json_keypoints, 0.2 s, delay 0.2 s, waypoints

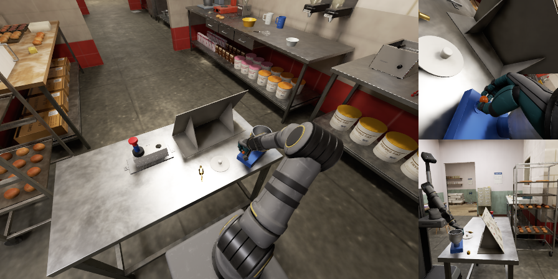R 426 -305 862, 1 -17 -99, 100 1 0, 12, tips 13 27 104, 20 52 105, 5 51 105. Base. Head -28 46. Camera 10 120 1551, 61 -33 -72, -47 -88 0
{"arm": {"points": [425.2, -285.0, 980.0, 410.1, -305.4, 861.6, 441.6, -305.2, 861.8], "thumb": [13.3, 27.1, 104.5], "index": [20.1, 51.7, 105.4], "middle": [5.2, 50.6, 105.3]}, "base": [0.0, 0.0, 0.000], "head": [-0.492, 0.810]}

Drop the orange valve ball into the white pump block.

{"arm": {"points": [472.0, -157.3, 1000.3, 462.2, -171.3, 881.1, 482.2, -170.1, 881.0], "thumb": [13.7, 37.0, 102.0], "index": [19.0, 47.7, 103.6], "middle": [4.7, 45.7, 102.8]}, "base": [0.2, 0.5, -0.001]}
